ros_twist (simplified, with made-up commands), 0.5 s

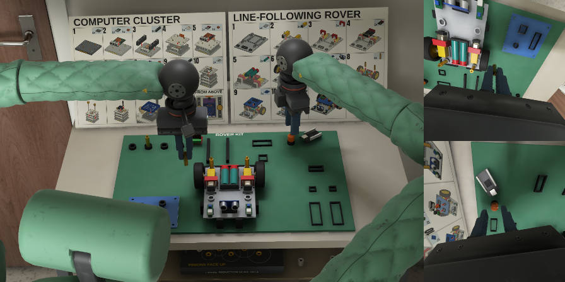R 861 -205 67, 0 0 -100, -90 -44 0, 30. L 640 18 129, 0 0 -100, -19 98 0, 8. Camera -556 -355 1190, 75 19 -64, 21 -98 -4

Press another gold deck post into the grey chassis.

right_twist: {linear: {x: 0.000, y: -0.001, z: -0.001}, angular: {x: 0.00, y: 0.00, z: 0.00}}
right_gripper: {position: 0.030}
left_twist: {linear: {x: -0.087, y: -0.124, z: -0.075}, angular: {x: 0.01, y: 0.00, z: 0.00}}
left_gripper: {position: 0.000}
